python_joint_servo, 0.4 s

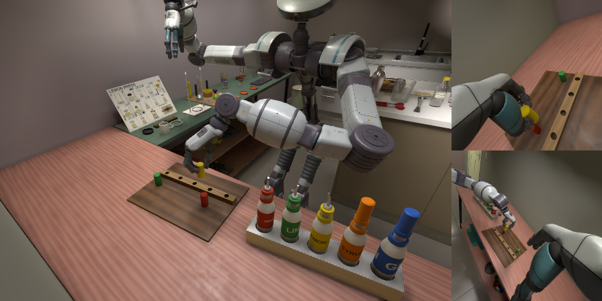R joints 96 73 -30 114 105 -95 2, 539 -364 516, 0 0 -100, 74 68 0, 119, tips 21 -14 152, 30 130 154, 6 130 155. L joints 88 37 -67 109 45 -79 51, 742 42 173, 1 -1 -100, -97 26 -2, 21, tips 21 -38 153, 34 -80 154, 9 -79 153. Torso joints 491. Base. Camera 1130 661 677, -55 -66 -52, -75 66 -4
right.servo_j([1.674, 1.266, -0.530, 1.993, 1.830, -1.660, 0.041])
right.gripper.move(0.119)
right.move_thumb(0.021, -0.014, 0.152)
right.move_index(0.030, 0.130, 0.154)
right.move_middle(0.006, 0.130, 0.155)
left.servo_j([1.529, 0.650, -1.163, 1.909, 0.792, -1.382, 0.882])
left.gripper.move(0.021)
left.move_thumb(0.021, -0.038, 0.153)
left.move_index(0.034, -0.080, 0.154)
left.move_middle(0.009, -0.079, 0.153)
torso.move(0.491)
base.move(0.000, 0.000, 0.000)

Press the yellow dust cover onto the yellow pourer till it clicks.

right.servo_j([1.678, 1.264, -0.531, 1.993, 1.829, -1.664, 0.042])
left.servo_j([1.536, 0.852, -1.093, 2.055, 0.918, -1.397, 0.844])
left.gripper.move(0.006)
left.move_thumb(0.022, -0.047, 0.151)
left.move_index(0.033, -0.073, 0.153)
left.move_middle(0.009, -0.076, 0.152)
